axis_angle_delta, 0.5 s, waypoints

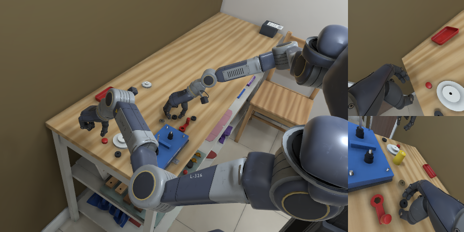R 494 -306 16, 0 0 -100, 87 50 0, 32, tips 15 24 124, 23 71 125, 6 70 126, -10 41 62, -22 40 57. L 663 21 106, 0 0 -100, -100 9 0, 39, tips 15 -20 124, 24 -73 125, 6 -74 125, -10 -40 66, -22 -39 59. Base. Camera 212 556 820, 24 -71 -66, -89 -43 15

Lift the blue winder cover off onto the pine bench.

right position: -0.8 4.0 5.2; rotation: 0.01 0.00 1.00 11.0; gripper: 3.2; thumb: 0.0 0.0 0.0; index: 0.1 0.0 -0.1; middle: 0.0 0.0 0.0; ring: 0.0 0.0 0.2; little: 0.1 0.0 0.2
left position: 0.0 0.0 0.0; gripper: 3.8; thumb: 0.0 0.0 0.0; index: 0.0 0.0 0.0; middle: 0.0 0.0 0.0; ring: 0.0 0.0 -0.1; little: 0.1 0.0 -0.1
base: 0.0 0.0 0.0
